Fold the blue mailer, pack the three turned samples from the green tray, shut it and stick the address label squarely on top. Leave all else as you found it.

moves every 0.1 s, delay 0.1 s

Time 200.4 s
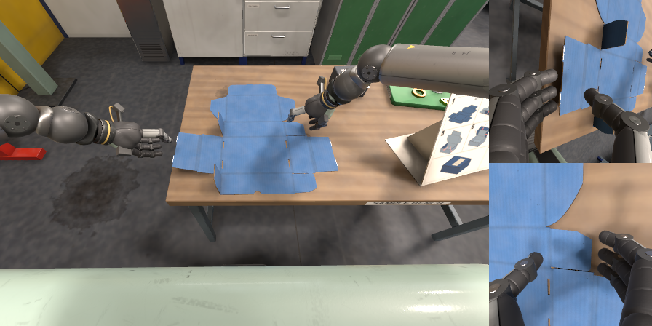C558 R550642383474591533596524510070t500455645i523543647m500543647r477543646e612545306 L436630348554575538581441503034t500527645i523475646m500475647r477476647e357552261 E499558

R492509499500499500500 L482508509486513498500e514492533
R487503499e491501507 L480513510484514498500
R483500499e489498508 L486520508489511498500
R481499499 L495529503494506499500
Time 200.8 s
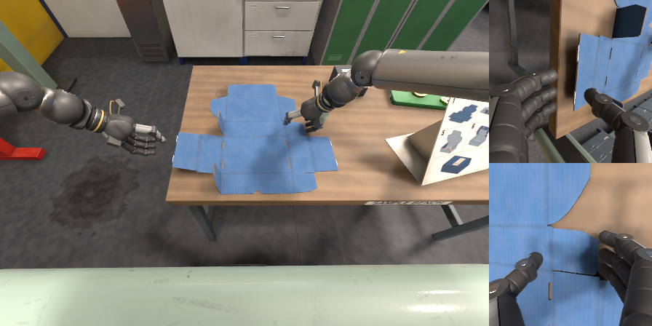C558 R547646383473591532596524511070t500455645i523543647m500543647r477543646e610546308 L429634351560579514579439500034t500527645i523475646m500475647r477476647e361549273 E499558

R480499497 L501529500497502500500
R482499498 L503521499
R490500499 L503511499
R496500499r500497501 L502503499
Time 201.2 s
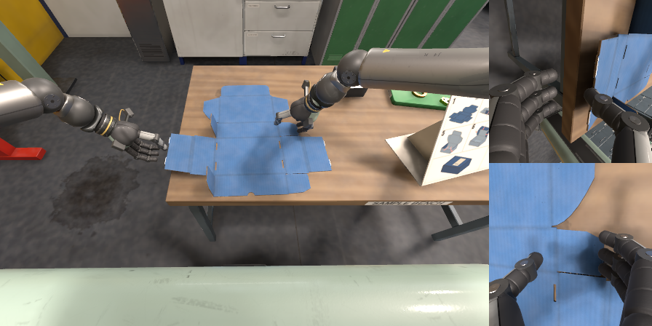C558 R539646383474591532596524511070t500455645i523543647m500543647r477545646e605546311 L428646352562578505579438499033t500526645i523475646m500475647r477476647e366553281 E499558

Rr500494501
Rr500492501 Lt500503501
R499498499t500498500i500503500m500502500r500494501 Lt500504501
R498488498t500494500i500506500m500506500r500497501 L504500498
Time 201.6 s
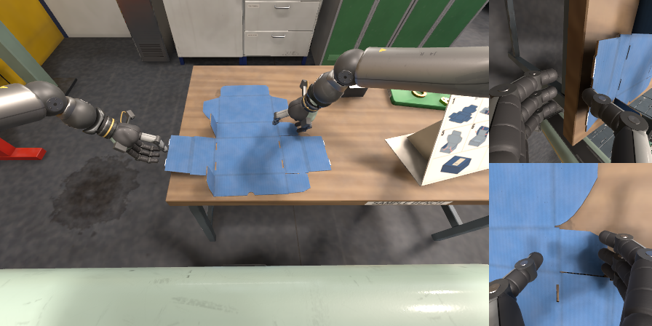C558 R538645383474591532597524511070t500455645i523543647m500543647r477548647e604546312 L428647352562578505579438499031t500524644i523475646m500475647r477476647e366553281 E499558

R496479496499500500500t500491500i500509500m500509500r500501500 L507500497t500505501
R488482489495500497500t500489500i500510500m500511500r500504500 L508500496501499500500
R478492483491501494500t500489500i500510500m500511500r500506500 L508500496t500506502
R471500479489501492500m500507500 L509500496500499500500
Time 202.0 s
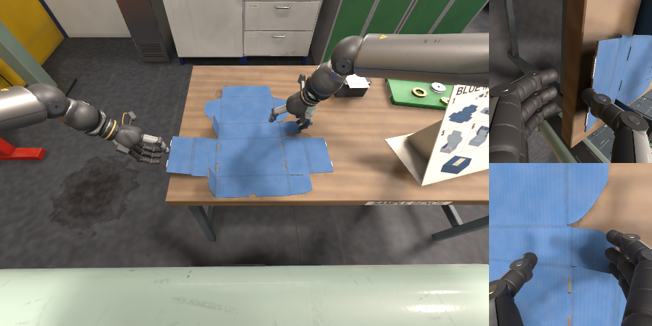C558 R534639380477593528597521510089t500446645i523553647m500553647r477557647e602542312 L430647351562578506579438500032t500525644i523475646m500475647r477476647e365554281 E499558

R471503478488501490500r500502500 L507501496t500504501
R471504477488501490500 L507501496500499500500
R472504477488501490500 L507501496t500501500
R475508479489500491500 Lt500500499
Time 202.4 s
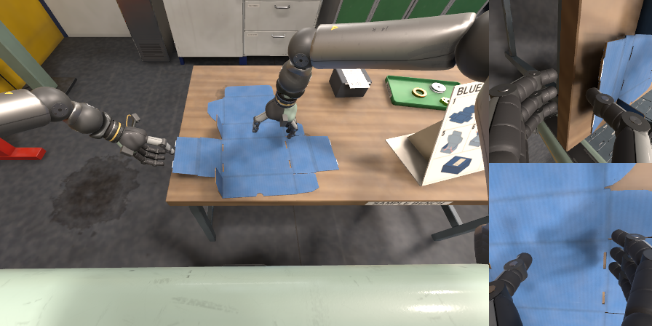C558 R522641370491599511599508506099t500441645i523558647m500558647r477558647e585540320 L433648349562578507579438501036t500529646i523475646m500475647r477476647e366554280 E499558

R479513483491500493500 Lt500499499
R489518490494500496500 Lt500498499
R498520496 Lt500498500
R501519499
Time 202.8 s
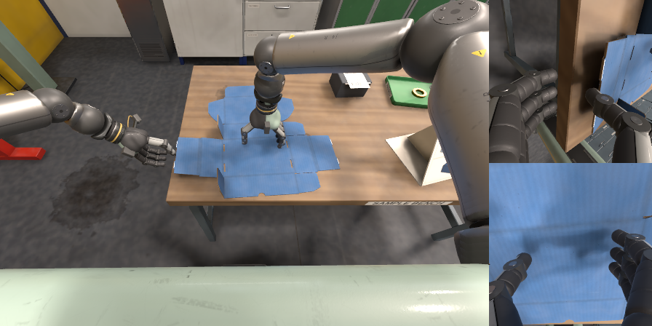C558 R515648364500600500600500505100t500440645i523558647m500558647r477558647e569543324 L434648349562578507579438501035t500528645i523475646m500475647r477476647e366554280 E499558

R501515499
R502513499 L501499499t500499500
hold
hold
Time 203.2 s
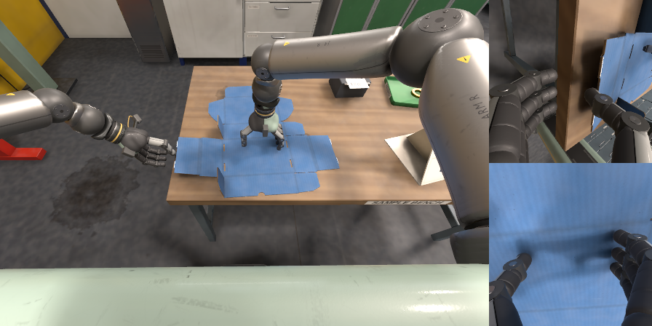C558 R514650366501600501600499505101t500440645i523559646m500559646r477560646e567545326 L434648350562578507579438501034t500527645i523475646m500475647r477476647e366555282 E499558

Rr500498500
Rt500499501r500498501
hold
Rm500498501r500497501 L501499501
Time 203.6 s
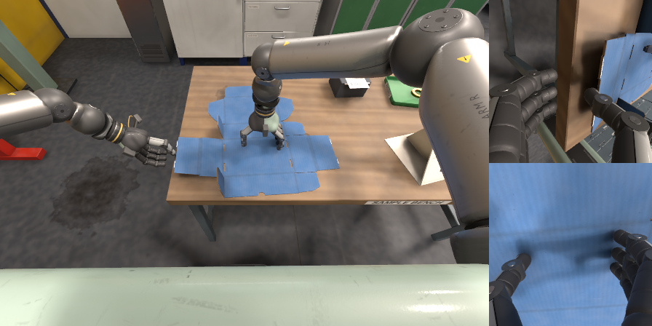C558 R514650365501600500600499505102t500440645i523559646m500559646r477560646e566545326 L434648350562578507579438501034t500527645i523475646m500475647r477476647e366555282 E499558

Ri500498501 L501499502
R502513499500500501500
hold
Rr500497501
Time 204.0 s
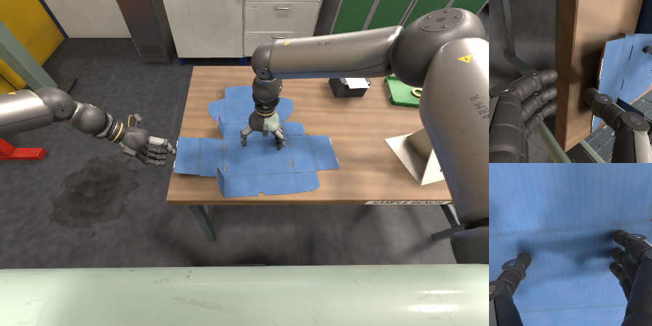C558 R514650366501600501600499505101t500440645i523559647m500559646r477559646e567545326 L434648350562578507579438501034t500527645i523475646m500475647r477476647e366555282 E499558

hold
L503497498500499501500
L507491493500497501500
Rr500496501 L514490492
L524494496500499500500
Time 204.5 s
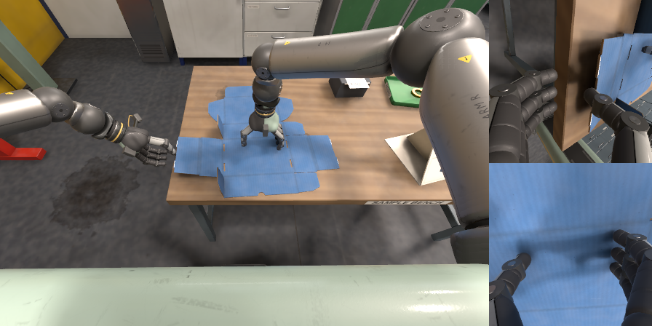C558 R514650365501600500600499505101t500440645i523559647m500559646r477559646e567545325 L435646349561579509579439502033t500526645i523475646m500475647r477476647e365554280 E499558

R502513499m500498501 L532498499t500504501
Rt500499500i500497500 L537499501501501500500t500512504
Rm500496501 L535494501503501500500t500516505
Rr500494502 L522484500505500500500t500509502
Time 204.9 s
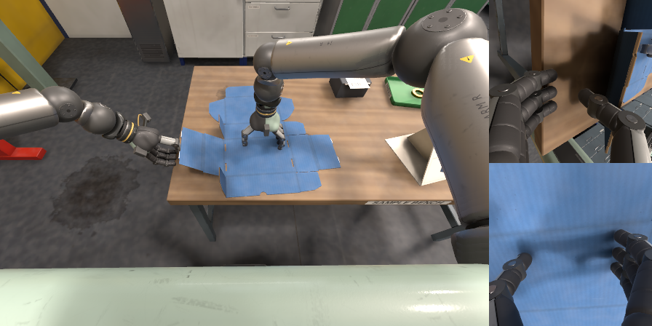C558 R515650366501600501600499505102t500441645i523560646m500560646r477560646e567545326 L446644348561579510579439502029t500522644i523475646m500475647r477476647e367555283 E499558

L517474500506500501500t500506501
Ri500497501m500497501r500495501 L519467501506500501500e500487499
L525465501505500500500t500502500
Rm500496501 L532465502503500500500t500500501
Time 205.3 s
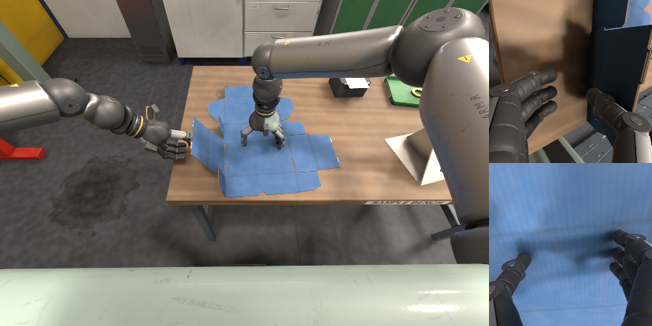C558 R514650366501600500600499505102t500440645i523558646m500559647r477559647e567545325 L455634349560578516579439497037t500530646i523475646m500475647r477476647e366552283 E499558

Ri500498501 L538469503t500499500
Rr500494501 L544474503t500498500
Ri500499501 L544482503500500500500
Rm500496501 L540490503t500499500
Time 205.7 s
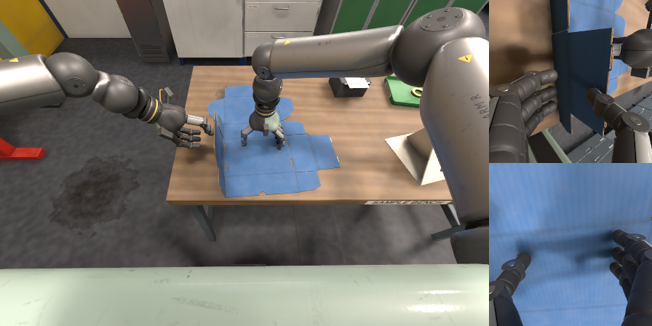C558 R514650366501600501600499505102t500440645i523558647m500559647r477559646e567545325 L470621350560578518579439496036t500529646i523475646m500475647r477476647e371547290 E499558

L522496502t500499499e512495514
L495498500
L472494499500500502500t500499499
Rm500496501 L460489500498499505500
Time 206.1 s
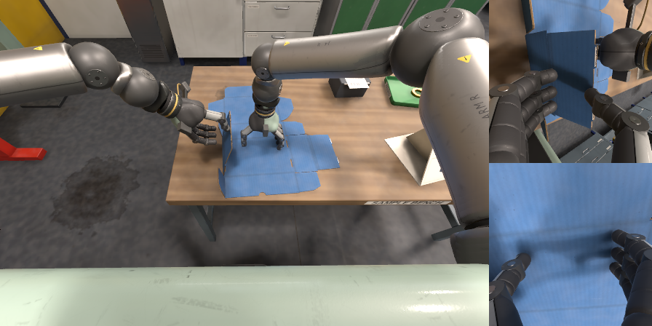C558 R514650365501600501600499505102t500439645i523557647m500559647r477559646e566545325 L478618350560578519580440496034t500527645i523475646m500475647r477476647e375545295 E499558

Rt500501500i500500501 L461483502497498507500
Rr500493502 L471480504497499509500
Rm500495501 L482483504497499508500
hold
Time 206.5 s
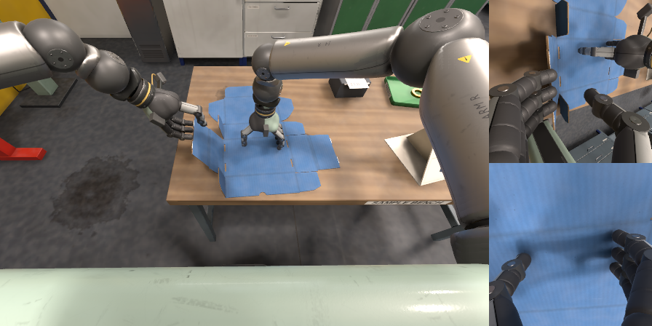C558 R514650366501600501600499505102t500440645i523558647m500559647r477559646e567545326 L463612351552584517585447499034t500526644i523475647m500475647r477476647e371540289 E499558

Ri500501500 L499498501
Rt500500501i500501500
hold
R504508498t500504501i500497500m500496500r500495500 L503501501500500501500t500504500i500496500m500496500r500496500
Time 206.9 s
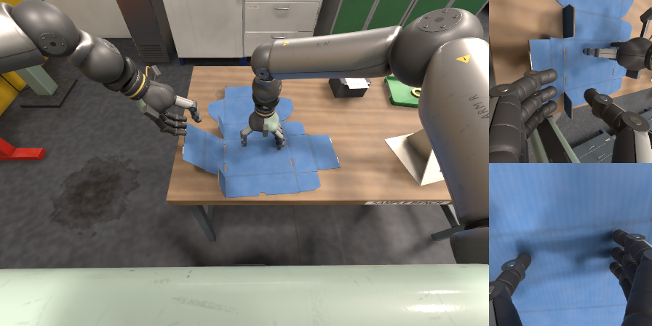C558 R514650366501600501600498505101t500440644i523558647m500559647r477559647e566545325 L461610351549585516587450500034t500526644i523475647m500475647r477476647e372538289 E499558

R510499498500499502500t500507500i500494500m500493500r500493500 L506501503499501503500t500508500i500493500m500493500r500492500
R515489498500498502500t500511500i500491500m500491500r500491500 L509501504499501504500t500510500i500490500m500490500r500489500
R517479498500498502500t500511500i500490500m500490500r500490500 L512501504499500505500t500512500i500489500m500489500r500489500
R518476494500498502500i500489500m500489500r500489500 L513501503499500506500t500512500i500488500m500488500r500489500
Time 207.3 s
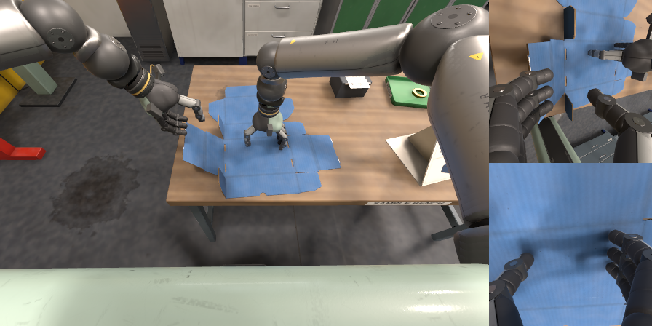C558 R518648364501600500600499507090t500445645i523552647m500553647r477553647e571543323 L463610351547587515588453500046t500532645i523469647m500469647r477469647e375537291 E499558

R520480489501499504500t500506500i500489500m500489500r500489500 L513502504499501506500t500512500i500488500m500488500r500488500
R522485485501500507500t500506500i500489500m500489500r500489500 L515503506498501506500t500512500i500488500m500488500r500488500
R524488482500501509500t500507500i500489500m500489500r500489500e545494484 L515503507498501507500t500513500i500489500m500488500r500488500e527490521
R525490480500501509500t500508500i500488500m500488500r500488500 L515502507499501507500t500513500i500489500m500489500r500489500e527489519
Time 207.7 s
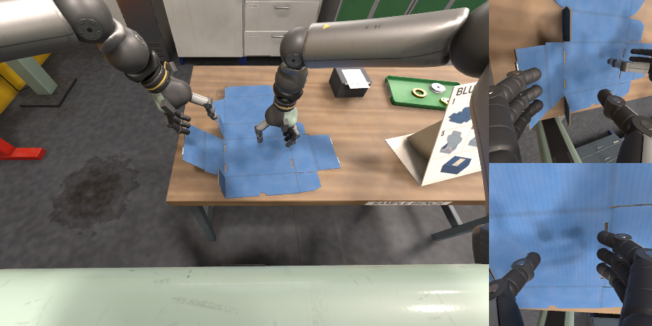C558 R526640361494600501599505509069t500453645i523539647m500540647r477540647e585538320 L468612354539591512592461500073t500546645i523455647m500455647r477455647e383534299 E499558

R525489479500501509500t500509500i500489500m500488500r500488500 L514502506499501506500t500511500i500490500m500491500r500490500
R525490479500501509500t500510500i500495500m500495500r500495500 L514503505498500506500
R524493480500501509500t500511500i500496500m500496500r500495500 L514503505498500506500
R524497480499500510500t500511500 L514503506498501507500
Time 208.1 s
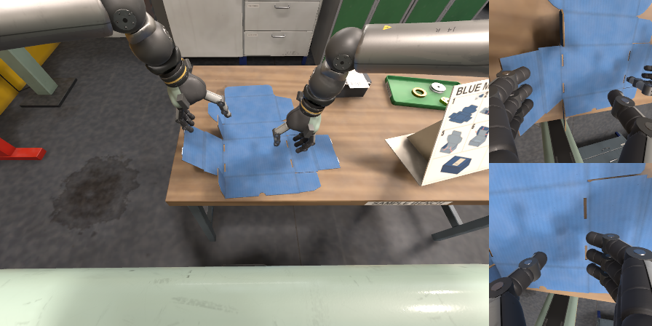C558 R536635352481598502598519507047t500462645i523527647m500527647r477527647e605537310 L473613357530595509595470500098t500558645i523442647m500443647r477442647e394530307 E499558

R525500479499499511500t500511497i500492498m500492498r500492498 L513503507499501507500
R527504477498499512500t500501500i500499500m500499500r500499500 L514503507499501506500
R526506477498499513500t500501500 L514502506498501506500
R526508477498499513500t500501501 L513503505498500506500
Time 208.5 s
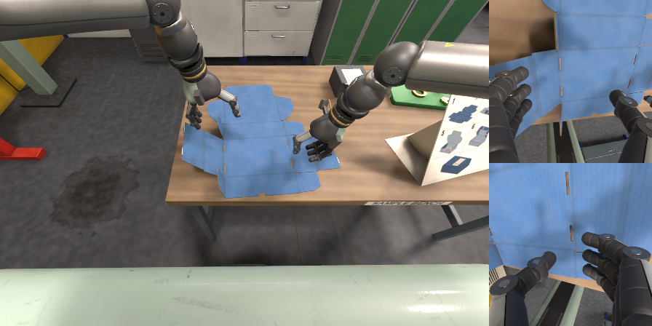C558 R546635343465594500594535507032t500473644i523522646m500522646r477522646e623541295 L479614361521598506598479499100t500560645i523442647m500442647r477442647e406528313 E499558

R526509477498499513500 L512503506499500506500
R525508478498499513500 L512503506499501506500
R525508478498498512500 L513502506499501507500
R519511482498499510500 L512503506498501506500
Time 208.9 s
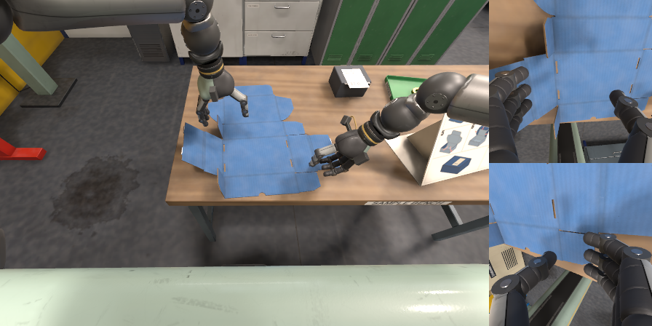C558 R557639333447585497585553507034t500473645i523524647m500525647r477524647e635548277 L484616364511599503599489499100t500560645i523442647m500442647r477441647e419527317 E499558

R510517488499499506500 L511503505498501506500e536497504
R501517494500499503500 L509502505499500505500e533496502
R498513498500500501500 L507501504500500504500e528495500
R496508498 L504501502e520497500
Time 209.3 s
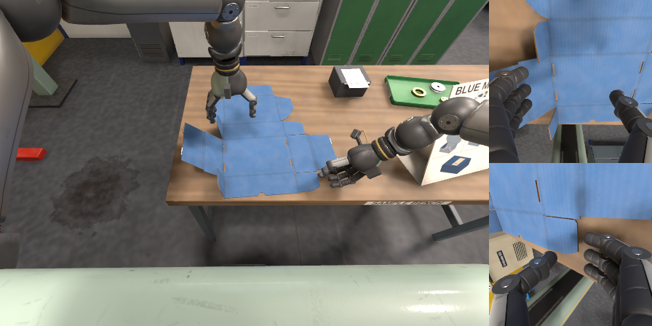C558 R562645328439579495578562508033t500474645i523525647m500525647r477524647e638552271 L489617367502600500600498498100t500560645i523442647m500442647r477441647e434525319 E499558

R491502498 L502500500500501501500e511500500
R485499497
R481499497
R480499498e496498513
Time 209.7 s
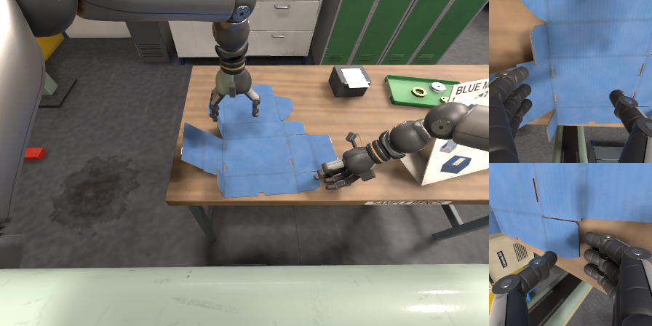C558 R559647328439579495578562507033t500474645i523525647m500525647r477524647e637553273 L491617368500600500600500497100t500560645i523442647m500442647r477441647e438524319 E499558

R480499498
R479499497
R479499497
R484499497
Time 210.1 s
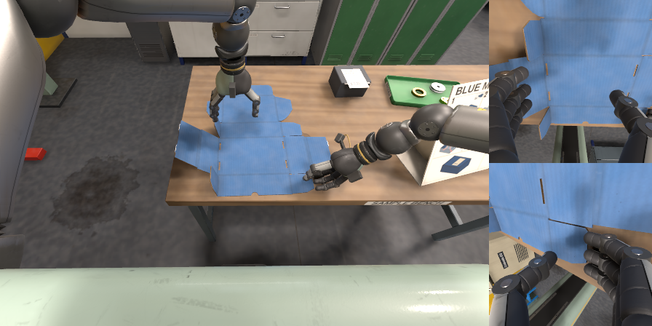C558 R551648327439579495579561507033t500474645i523525647m500525647r477524647e635553277 L491618368500600500600500497100t500560645i523442647m500442647r477441647e439524319 E499558

hold
R498499499
hold
hold
hold
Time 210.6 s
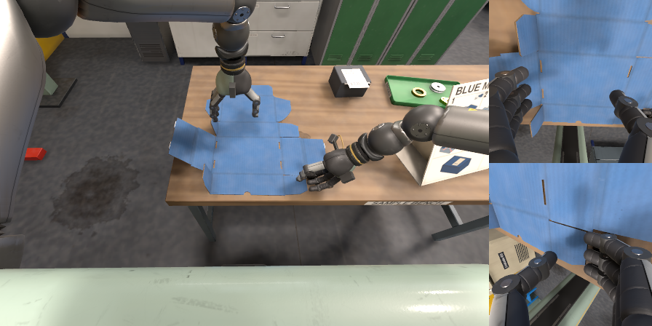C558 R547647326439579495578562507033t500474645i523525647m500525647r477524647e634553279 L491618368500600500600500497100t500560645i523442647m500442647r477441647e439524319 E499558

L498499499
R498499500 L497499498
L497499497
hold
hold
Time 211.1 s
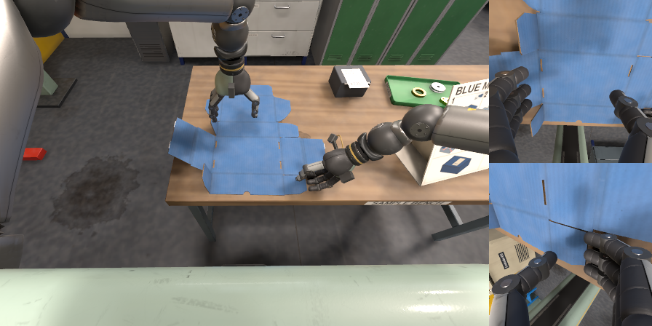C558 R546647327439579495578562507033t500474645i523525647m500525647r477524647e634553279 L490618367500600500600500497100t500560645i523442647m500442647r477441647e438524319 E499558

R505498494500505500500 L501513497500499500500
R511498490500509500500 L502528494
R511501492500507500500 L503540491500499500500
R508504496500503500500 L504546492
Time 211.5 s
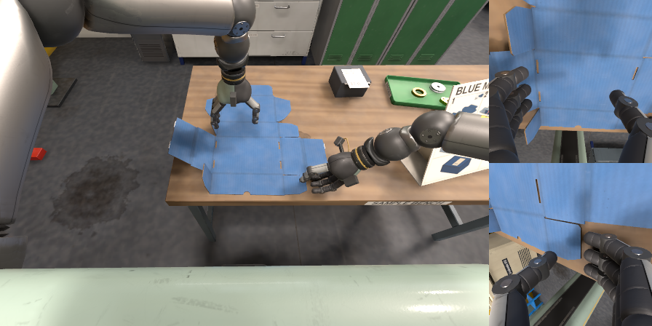C558 R550647324438579500579562501033t500474645i523525647m500525647r477524647e637553274 L491626366500600500600500498100t500560645i523442647m500442647r477441647e438527320 E499558

L503548494
R501502499 L502546495
Rr500503500 L501536497
R500501499i500502500 L500525498
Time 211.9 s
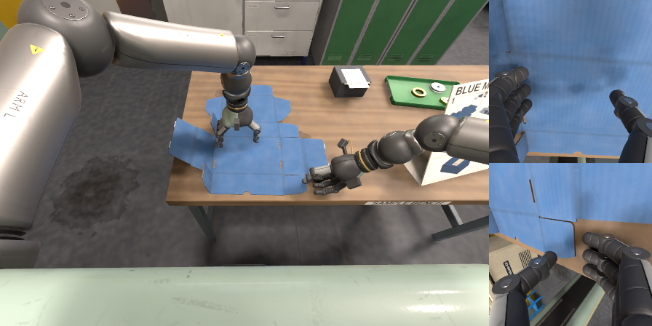C558 R551648324438579501579562500031t500474645i523523646m500523646r477522646e638554272 L493646364500600499600500499100t500560645i523442647m500442647r477441647e440540322 E499558

Ri500503501m500503501r500504501 L499519499
Rm500504501r500504501 L499518499
Ri500503500r500504501 L498518499500500499500i500501500r500501500
Lm500501500r500502500
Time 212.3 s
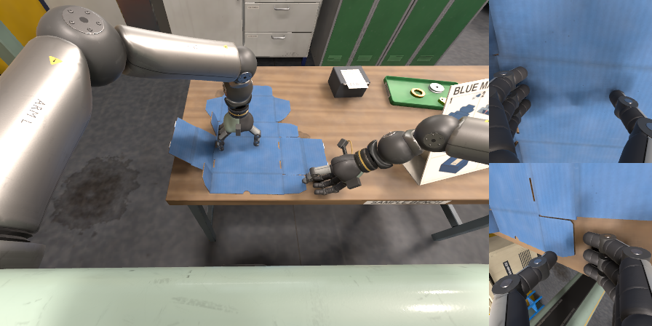C558 R551648325438579501579562500032t500474645i523524647m500524647r477524646e637554274 L493650366499600501600501499101t500559644i523440646m500441646r477440646e442544325 E499558

Li500502500
Rm500504501r500504501 Lm500502501r500503501
R498501501i500503501 Lt500501501
R490501500 L498516499i500503501
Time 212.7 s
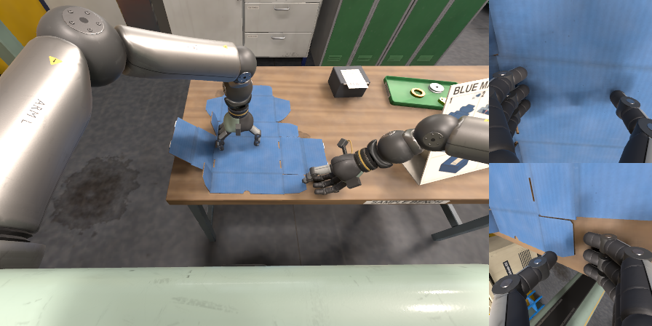C558 R551648326439579501579561500032t500474645i523525646m500524646r477524646e637554274 L493650366499600501600501499102t500560644i523440646m500441646r477440646e442544325 E499558

R483501498r500504501 L498515499r500504501
R482501498i500502501r500504501 L498514499t500500501
R486501500 L498513499t500500502r500504502
R489501500 Lm500502502
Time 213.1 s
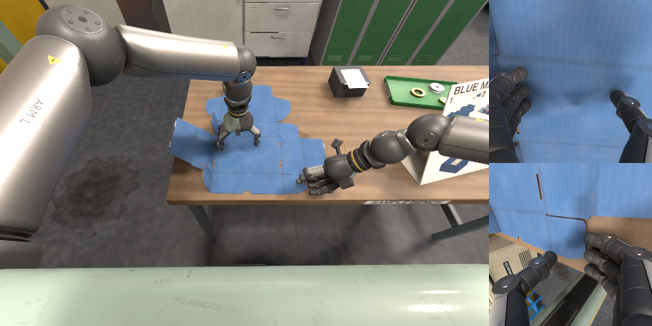C558 R546648325439579501579561500033t500474645i523525647m500525647r477525646e636554276 L493650365499600501600501499102t500561644i523441646m500441646r477441646e442544324 E499558

R491501500i500501501 Li500503502
R492498500r500502501 L499513499i500503501m500502501r500504501
R493494500
R493490500i500496500m500498500r500499500 Lt500498500i500502500m500502500r500503500
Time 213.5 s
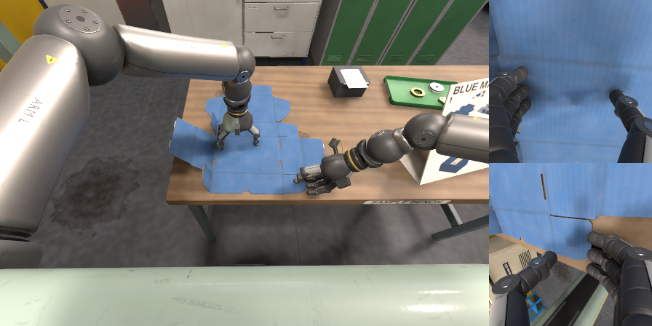C558 R544647325439580501580561499038t500474645i523530648m500530647r477528647e635554277 L493650365500600500600500499101t500560646i523441647m500441647r477440647e441544324 E499558

R494486500i500494499m500496499r500497499 Lt500493501i500504501m500504501r500504501
R493484500i500491498m500493498 Lt500489501i500506501m500505501r500506501
R492484500i500490498m500492498 Lt500491501i500505501r500505501
R491485500i500490498m500492498 Lt500492501m500505501
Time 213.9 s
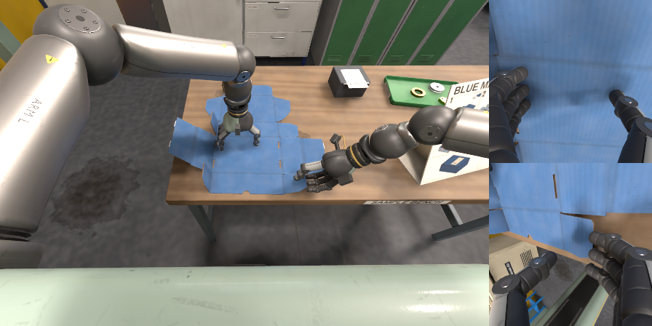C558 R543641325439579501579561499038t500474645i523530647m500530647r477526647e636553276 L493650365500600501600500499101t500559645i523441647m500440647r477440646e441544324 E499558

R490486500i500490498m500492499e500492503 Lt500494501i500504501m500504501r500505501
R489488500i500491499e498493504 Lt500495501r500504501
R491491500i500493499m500496500 Lm500503501
R503500499 Lt500496500i500503500
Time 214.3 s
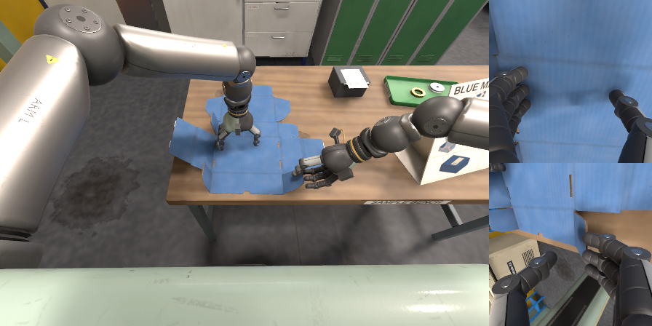C558 R541635325439579501579561500030t500474645i523522646m500522646r477525647e636550276 L493650365500600501600500499101t500559645i523441647m500440646r477440646e442544324 E499558

R516510500i500498500
R519517500i500504501m500503501 Lr500503501
R514519501i500505501 Lt500497501
R506520501i500505501m500503500 Li500501501
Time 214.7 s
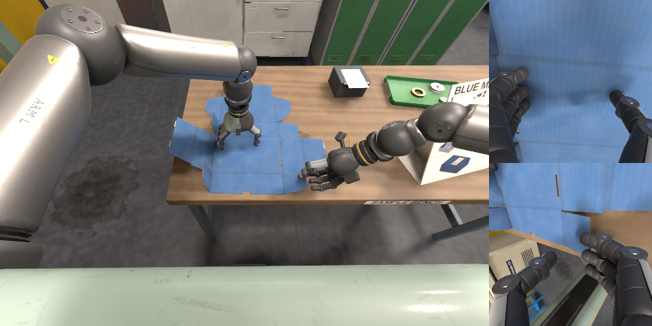C558 R547640324438579501579562500031t500474645i523521646m500522646r477525647e637551273 L493650365499600500600501499102t500560644i523442646m500440646r477440646e442544324 E499558

R499520501m500502500 Lt500498501m500502501
R488513500 Lm500502500r500502500
R480503501499500500500 Lt500499500
R479492505496497500500 Li500501500
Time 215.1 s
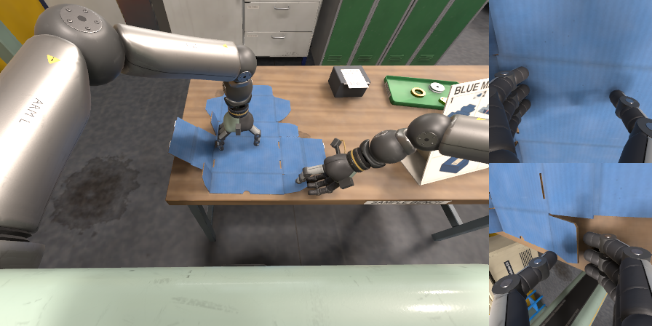C558 R545647324438579500579562500033t500474645i523525647m500525647r477525647e636554276 L493650365499600501600501499102t500560645i523442646m500440646r477440646e442544324 E499558

R482485509493495499500 Lt500499501
R482482508493495499500
R481483506495497500500 Li500500501
R479485503e490492515
